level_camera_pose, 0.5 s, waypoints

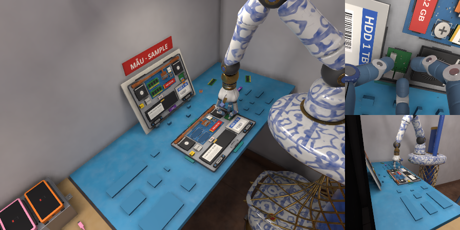R 178 739 804, 0 100 0, -54 0 84, 26, tips 0 -21 147, 18 10 146, -18 10 146. Base. Camera 775, -8 67 74, 99 12 0
R544685451500600500446500584026t500500500i500500500m500500500 B500500500

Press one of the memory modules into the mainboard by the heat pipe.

R543682462500600500446500584049t500488500i511506500m490506500
